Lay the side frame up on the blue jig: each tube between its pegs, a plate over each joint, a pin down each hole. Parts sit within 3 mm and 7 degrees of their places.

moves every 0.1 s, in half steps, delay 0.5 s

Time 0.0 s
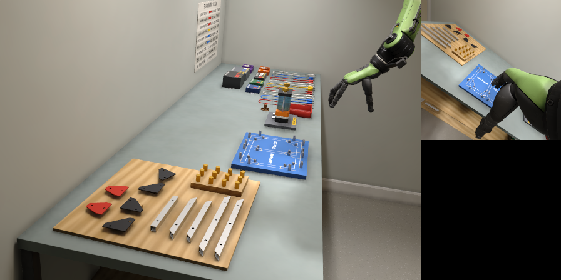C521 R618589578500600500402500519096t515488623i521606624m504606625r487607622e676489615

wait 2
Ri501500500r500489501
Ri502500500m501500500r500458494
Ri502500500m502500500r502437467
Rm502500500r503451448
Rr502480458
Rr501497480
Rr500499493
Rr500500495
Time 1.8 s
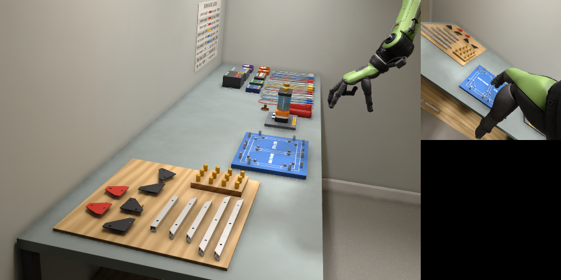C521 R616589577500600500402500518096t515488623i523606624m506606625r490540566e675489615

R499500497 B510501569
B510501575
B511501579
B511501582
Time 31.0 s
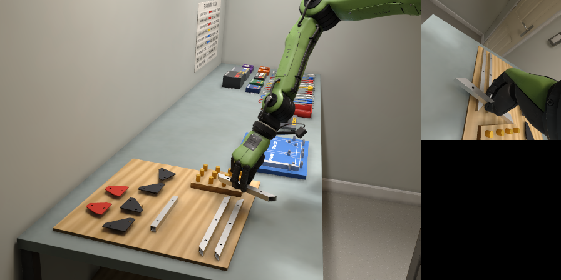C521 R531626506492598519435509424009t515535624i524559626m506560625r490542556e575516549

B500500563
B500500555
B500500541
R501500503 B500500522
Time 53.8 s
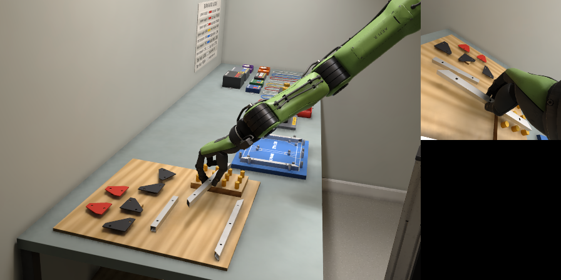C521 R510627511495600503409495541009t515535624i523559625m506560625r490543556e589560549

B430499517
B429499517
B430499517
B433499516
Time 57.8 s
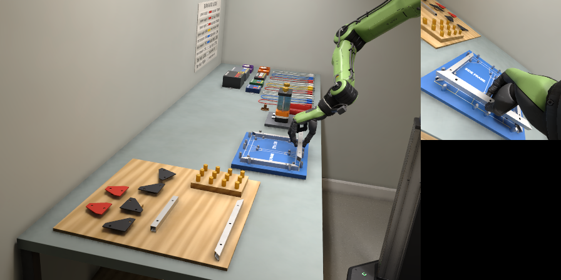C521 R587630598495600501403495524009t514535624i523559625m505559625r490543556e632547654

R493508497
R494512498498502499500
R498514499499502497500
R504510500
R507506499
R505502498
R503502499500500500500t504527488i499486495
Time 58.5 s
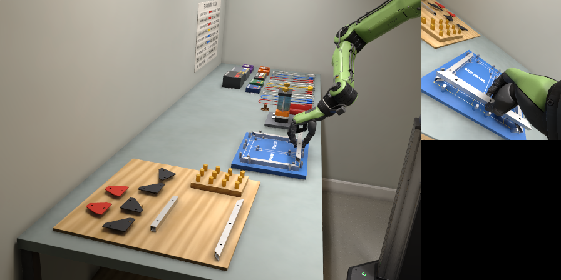C521 R586631598495600501403495524009t514535624i523559625m505559625r490543556e632548653

R503506499
R503512499499500497500
R500516500
R500516500499500497500
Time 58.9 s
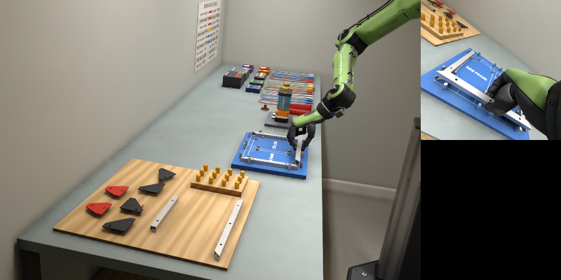C521 R587633598497600501403497525009t514535624i523559625m505559625r490543556e634550653

R500514500
R500510500
hold
hold
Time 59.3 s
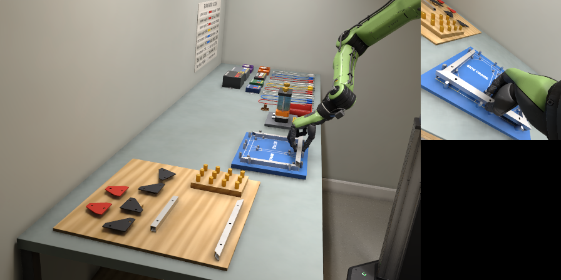C521 R587634597498600501403498525009t514535624i525559626m505560625r490543556e634551652

hold
hold
hold
R502500501t504525490i497487495m500487494
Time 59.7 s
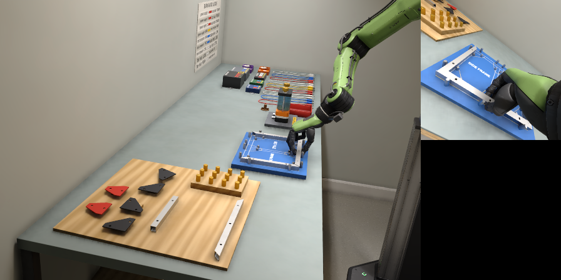C521 R587637597499600500403499526009t514535624i525559626m505560625r490543556e636553651

R501500503t503524490i497488495m500488494
Rt503523491
Rt502517494i498491497m499491496
Rt501506498i499497499m500497499
Rt500499500i500501500m500501500
Rt500498500i500502500m500502500
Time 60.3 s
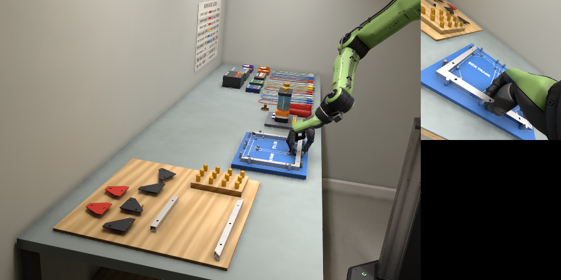C521 R587638598499600500403499526009t515535624i525559626m506560625r490543556e636553651

Rt500497500i501503500m500503500
Rt500496500i500504500m500504500
R500502500500500500500i500503500m500503500
Rt500497500m500501500
R502500501m500499500
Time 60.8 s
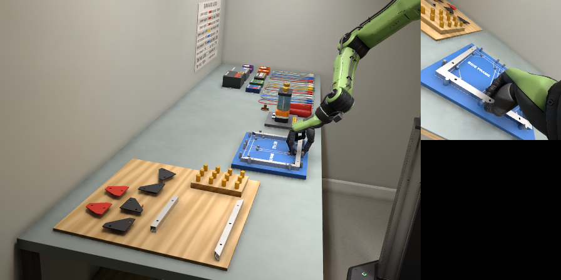C521 R587638598499600500403499526012t515533624i525561626m506561625r490543556e636552652

R500492500m500499500
R500480500501500503500t500498500
R500470500500500504500r500499503
R502464501502498505500t500501500i499500500r500499505
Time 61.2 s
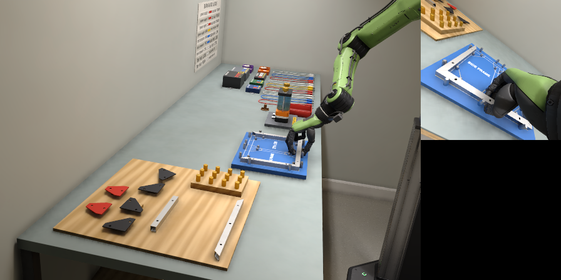C521 R587638598499600500403499525018t515531624i525564626m506565625r490543556e636552652

R503462499502500505500r500499506
R503462499501500507500r500499506
R501474498r500499505
hold
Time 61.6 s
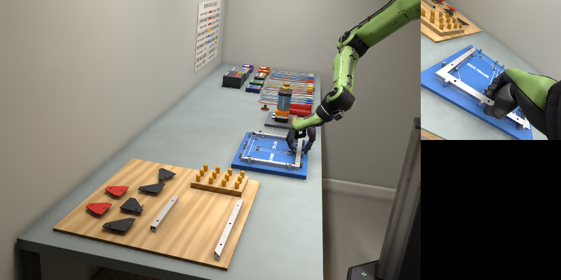C521 R587635598498600500403498525021t515528624i525565626m506564625r490543556e635551652

hold
Rr500500501
hold
B505500500
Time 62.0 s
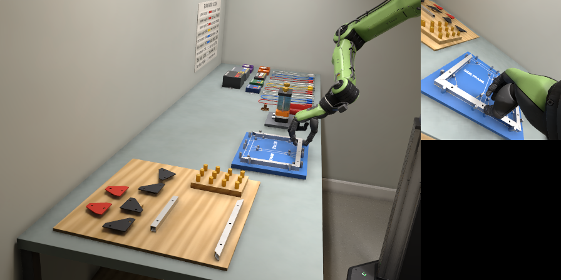C521 R587627598494600501403494525020t515529624i524565626m506564625r490541563e631546654

B513500501
B524500501
B533500502
B542500503
B550500504
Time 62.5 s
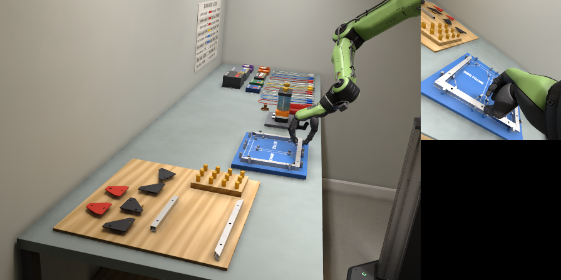C521 R587627598493600501403493525020t515529624i524565626m506564625r490541566e631545655

B557500504
B563500504
B567500504
B570500505
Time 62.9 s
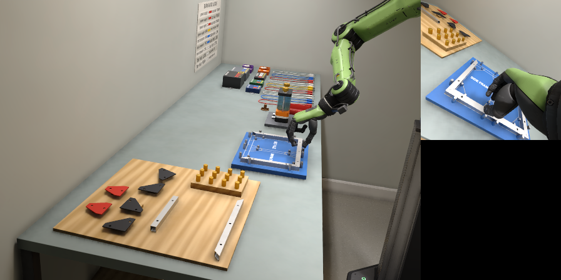C521 R583627588493600501403493525020t515529624i524565626m506564625r490541566e627545646

B572501505
B573501505
B572500503
B569500502
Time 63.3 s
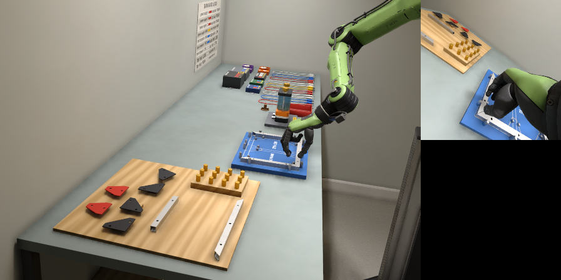C521 R575627564493600501403493524020t515529624i524565626m506564625r490541566e619545624

B565500504
B560500504
B553500503
B545500503
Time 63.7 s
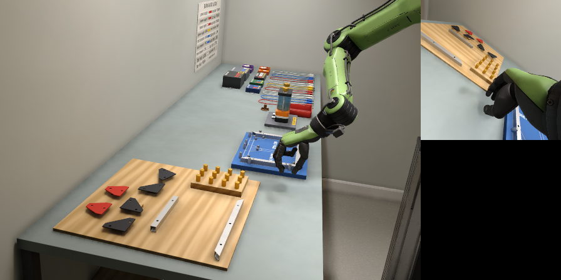C521 R564627533493600501403493522020t515529624i524565626m506564625r490541566e608545595

B537500503
B529500502
B519500501
B509500501
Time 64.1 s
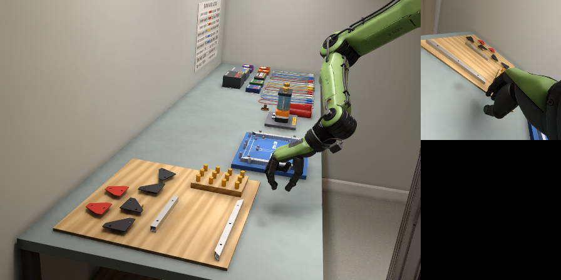C521 R556627507493600501403493522020t515529624i524565626m506564625r490541566e598545568

hold
R502498505
hold
hold
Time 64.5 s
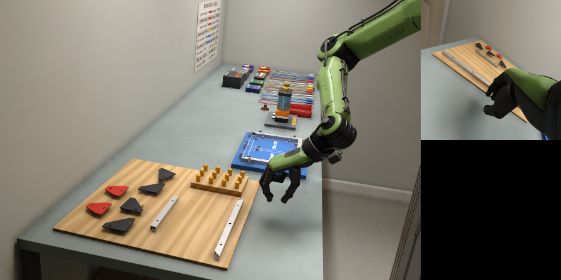C521 R551627492493600501402493521020t515529624i524565626m506564625r490541566e592545552

hold
R488498488504502502500
R472496480509504504500
R450496468514504504500
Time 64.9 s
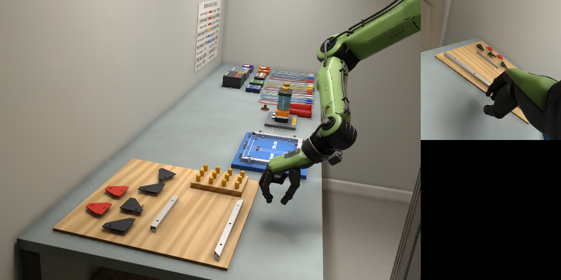C521 R551627491493600501402493521020t515529624i524565626m506564625r490541566e591545549

R434498460516506502500
R421500456518508499500
R415500460519508497500
R411498469517508496500
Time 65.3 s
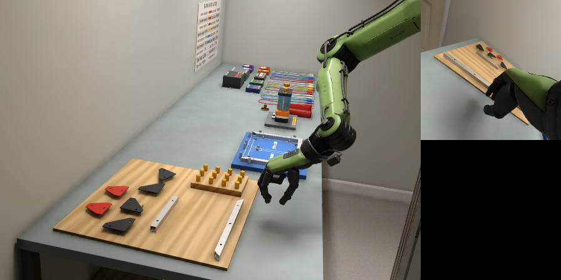C521 R549627490493600503403492522020t515529624i524565626m506564625r490541566e591546549

R414500477513508495500
R440514492507506494500
R472528506502502494500
R491528511499500497500
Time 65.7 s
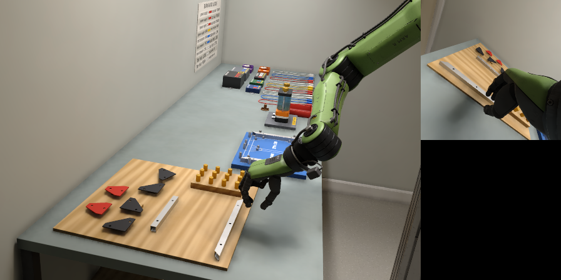C521 R535627482493599515404489525020t515529624i524565626m506564625r490541566e591555536

R496516509498500499500
R500506504
hold
hold
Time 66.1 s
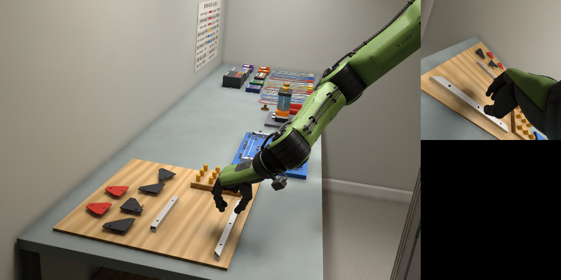C521 R521629479499597523405492529019t515530624i524565626m506564625r490541566e587558518

hold
hold
R506512496499498497500
R511526489498494495500
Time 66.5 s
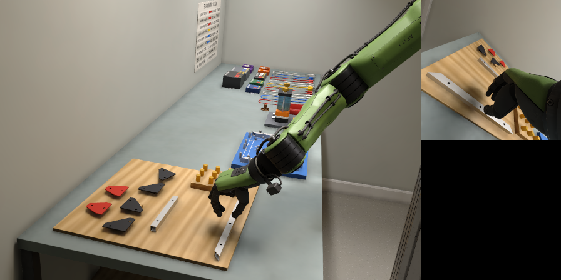C521 R520632480500597522405493529019t515530624i524565626m506564625r490541566e588559516

R508530490496496494500
R503526497
R500518500499500497500
R500512500
R501506498
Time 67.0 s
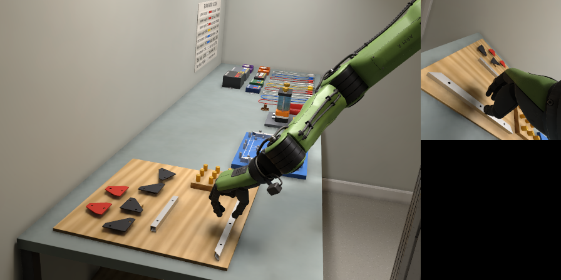C521 R520633480500597522404494529019t515530624i524565626m506564625r490541566e588559516

R501502498500500500500
hold
Rt500504500i500494500m500495500
hold
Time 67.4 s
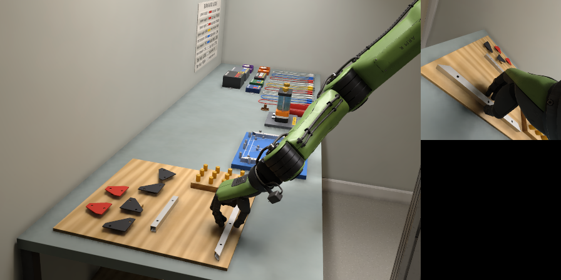C521 R521639479503598521404497527019t515530624i524565626m506564625r490541566e589561513

Rt500504500i500493500m500495500
Rt500499500i500493500m500499500
R502502501t501505499i499496499m500497499
Rt502516495i498493497m500493497r500500498
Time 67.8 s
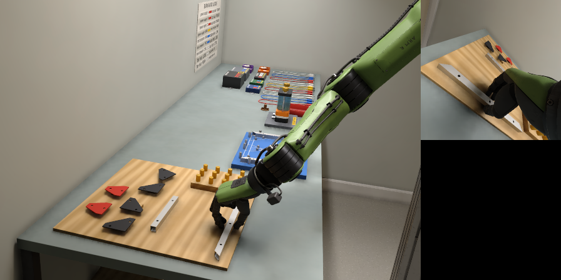C521 R521639478503598520404498527019t515530624i524564626m506563625r490541566e590561512

Rt503527489i497489494m499488494r500500497
Rt503529488i498487494m499488493r500500497
Ri498486494m499487493r500500497
Rr500500497
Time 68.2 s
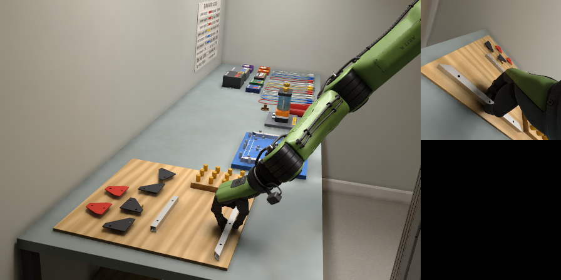C521 R521639478503598520404498527013t515531625i524558627m506559626r490541566e589561512

R501494498m500487494r500500497
R501484498501500503500r500500497
R500470500502498505500
R500462500501498507500r500501497
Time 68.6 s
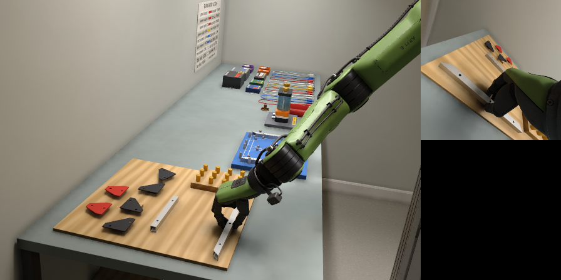C521 R521639479503598520404498527009t515534624i524558625m506558625r490541563e590561513

R502454501501498507500
R503450499503498508500
R503460499502500505500r500501499
R500480500501500503500
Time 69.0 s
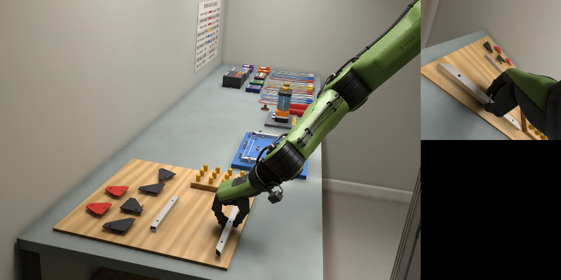C521 R521637478502598521404497527009t515534624i524558625m507558625r490541559e589561513

hold
R500498500500500500500
hold
hold
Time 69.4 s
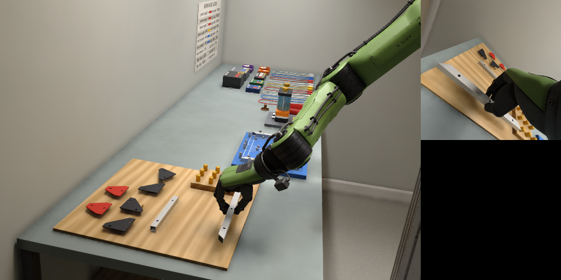C521 R521628479496597523404491525009t515534624i524558625m507558625r490542557e588558519

R498498499500494500500
R494498498499486502500
R492496499498476504500
R489494500498472504500
R489492500500468504500
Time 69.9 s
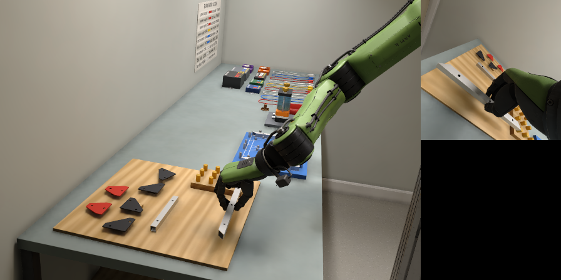C521 R521626479496597523404490525009t515534624i524558625m507558625r490542556e587558520

R488490497500464506500
R488490497498462506500
R490492498498464506500
R490492498500464504500
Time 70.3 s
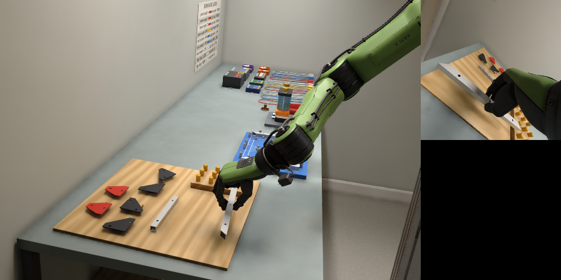C521 R520626478492597522402488516009t515534624i524558625m507558625r490542556e587556523

R490488498500464504500
R490488498498464504500
R490488498498464504500
R490486498501464503500
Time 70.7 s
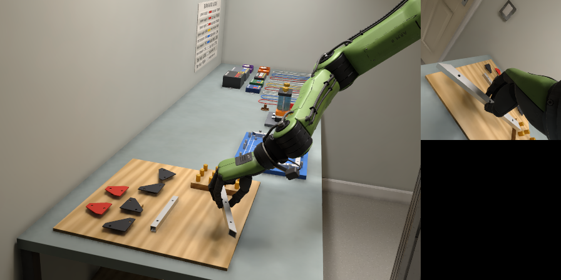C521 R517624478483597519402485492009t515534624i524558625m507558625r490542556e585552530

R490484498501462503500t504527489m498486493r500501500
R490484498499462502500
R490482498500464500500
R491480496502464501500
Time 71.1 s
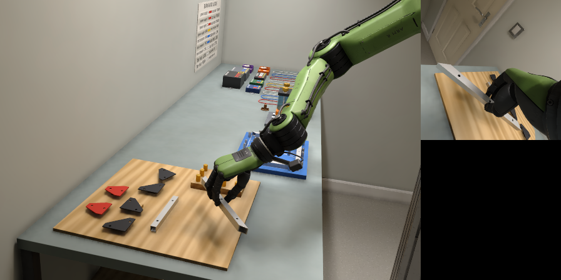C521 R515622477476596513408482467009t515534624i524558625m507558625r490542556e582545536

R491480496502464501500
R491480496502464501500
R491478496502464501500
R492476499502464501500
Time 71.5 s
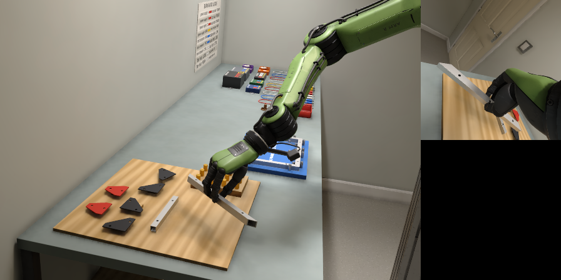C521 R512619477472596506420480443009t515534624i524558625m506558625r490543556e578537540

R494474500503462499500
R494472500503462499500
R494470500501464498500
R496470500502464501500
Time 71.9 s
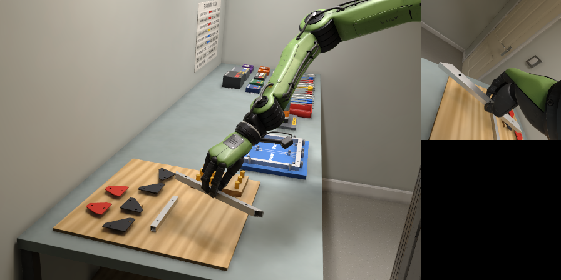C521 R510615476470596499438480424009t515534624i524558625m506558625r490543556e574528541

R498466499502464501500
R499464502503464499500
R501464503503464499500
R503462503502462501500
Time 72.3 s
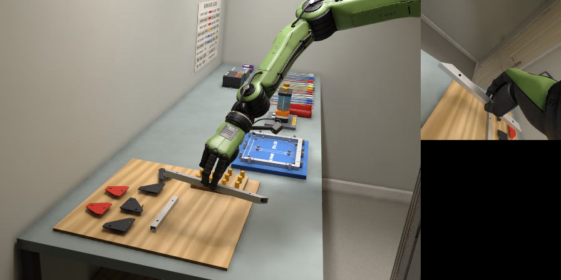C521 R509610475471596493461482410009t515534624i524558625m506558625r490543556e570521539

R502460505502462501500
R504458506502464501500
R506458507502464501500
R506456507502464501500
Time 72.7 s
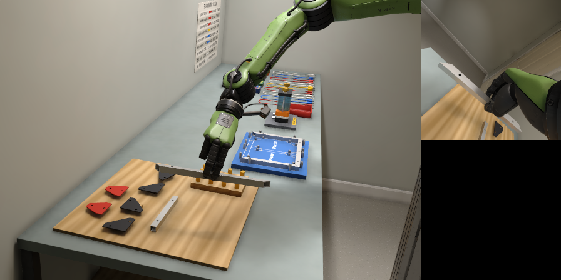C521 R508603475474596487485483403009t515534624i524558625m506558625r490543556e567514536

R508454508502464501500
R508454508502464501500
R510452508502464501500
R510452508504464502500
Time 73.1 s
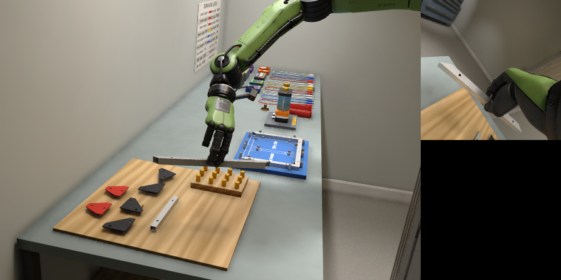C521 R509595476478596482512484402009t515534624i524558625m506558625r490543556e564508532

R510450508504464502500
R512450507502464501500
R512450507502462501500
R511450509502462501500
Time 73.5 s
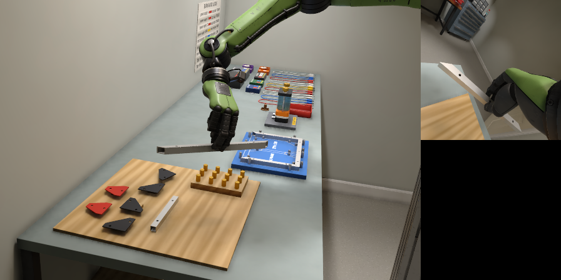C521 R510586477483596478537486408009t515534624i524558625m506558625r490543556e562503528

R511450509504464502500
R510450506504464500500
R510450506503464499500
R508460506503470499500
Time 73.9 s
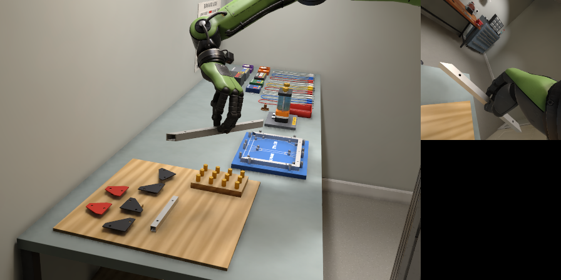C521 R512576479488596475560487421009t515534624i524558625m506558625r490543556e560498523

R505470504502480501500
R504484502500490500500
R504494502500496500500
hold
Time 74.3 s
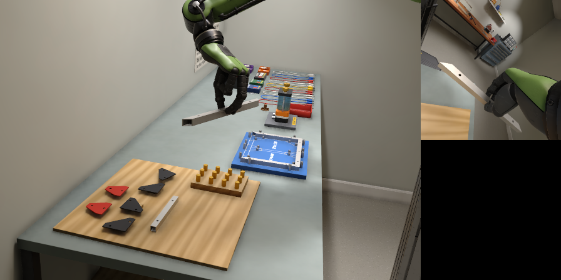C521 R514566481494597475579489440009t515534624i524558625m506558625r490543556e559493516

hold
hold
hold
B500500505
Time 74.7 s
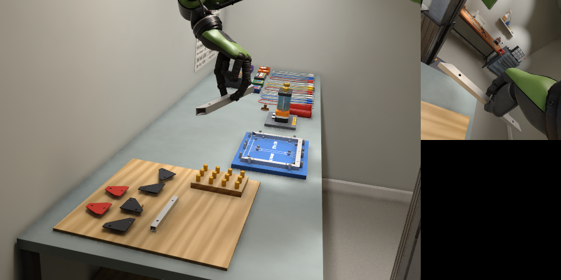C521 R515559481498597475588490453009t515534624i524558625m506558625r490543556e559492512

B500500519
R501498498 B500500539
R503498493t502527489i497486495 B500500554
B500500559
B500500554
B500500540
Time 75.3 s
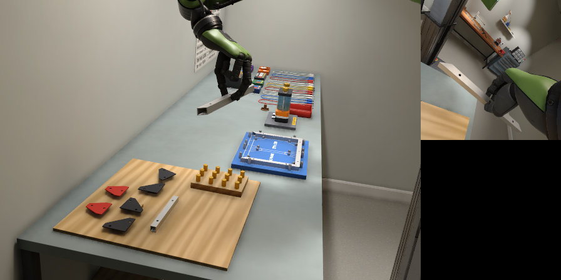C521 R515559481499597475588489454009t515534624i524558625m506558625r490543556e559492511

B500500520
R499500508 B497500504
R497500507 B492500498
B485500499
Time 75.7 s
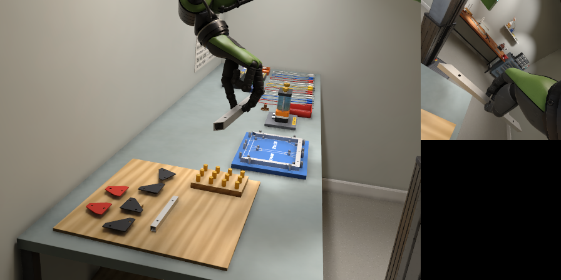C521 R521559457502597475593489466009t515534624i524558626m506558625r490543556e559492494

B478500500
B471500500
B465500500
B459500501
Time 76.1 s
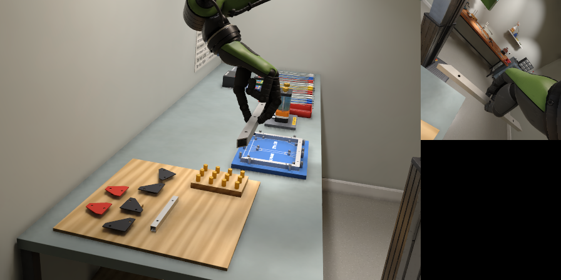C521 R525559445504597476596490473009t515534624i524558626m506558625r490543556e561492484

B453500501
B447500502
B442500502
B438500502
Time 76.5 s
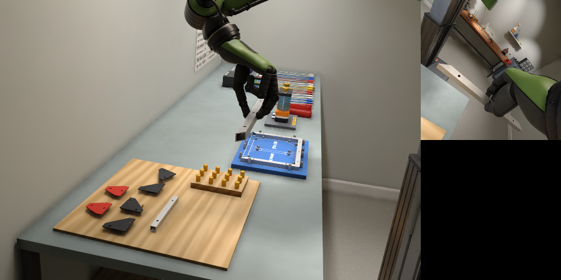C521 R525560454504597476596490473009t515534624i524558626m506558625r490543556e562492493

B435500501
B431500501
B428500502
B426500502
